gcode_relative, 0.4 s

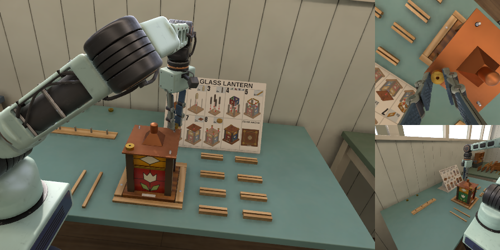R 362 -342 225, 0 -1 -100, -81 59 0, 23. Base. Camera -375 -400 657, 86 2 -51, 7 -99 8

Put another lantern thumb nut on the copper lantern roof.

G91 G1 X-0.7 Y-0.6 Z-7.8 A0.0 B0.0 C0.0 S0.0
